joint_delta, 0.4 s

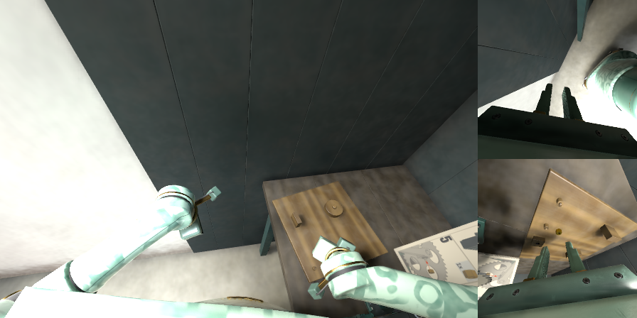R joints 24 47 -81 121 31 -108 -37, 301 -240 68, 48 -26 -84, 47 88 -1, 33. L joints 8 25 -41 116 45 -110 16, 348 156 85, 29 1 -96, -87 -42 -27, 21. Torso joints 460. Base. Head 5 52. Camera 106 6 690, 61 5 -79, 9 -100 0

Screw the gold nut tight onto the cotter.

R503495492475484528490500 B500500500
